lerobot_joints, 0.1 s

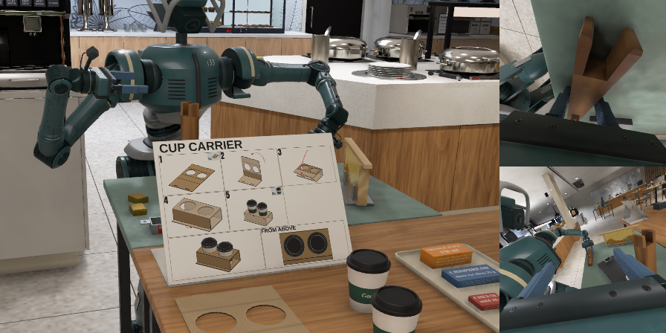R joints 14 46 31 117 -41 91 -26, 313 -269 327, 6 100 -7, 98 -7 -17, 110. L joints 52 89 -74 114 118 -66 -90, 312 314 18, -12 -56 -82, 98 -21 0, 43. Torso joints 308. Base. Camera 1907 -880 572, -82 51 -27, 52 85 3
{"right_j1.pos": 13.8, "right_j2.pos": 46.4, "right_j3.pos": 31.3, "right_j4.pos": 116.5, "right_j5.pos": -41.0, "right_j6.pos": 91.2, "right_j7.pos": -26.0, "right_grip.pos": 100, "left_j1.pos": 52.3, "left_j2.pos": 88.6, "left_j3.pos": -73.7, "left_j4.pos": 113.5, "left_j5.pos": 117.6, "left_j6.pos": -66.1, "left_j7.pos": -89.6, "left_grip.pos": 39, "t1.pos": 307.8, "forward.pos": 0.0, "left.pos": 0.0, "turn_left.pos": 0.0}

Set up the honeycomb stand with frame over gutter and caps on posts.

{"right_j1.pos": 13.8, "right_j2.pos": 46.4, "right_j3.pos": 31.3, "right_j4.pos": 116.5, "right_j5.pos": -41.0, "right_j6.pos": 91.2, "right_j7.pos": -26.0, "right_grip.pos": 100, "left_j1.pos": 52.3, "left_j2.pos": 88.6, "left_j3.pos": -73.7, "left_j4.pos": 113.5, "left_j5.pos": 117.6, "left_j6.pos": -66.1, "left_j7.pos": -89.6, "left_grip.pos": 23, "t1.pos": 307.8, "forward.pos": 0.1, "left.pos": -0.1, "turn_left.pos": 0.0}
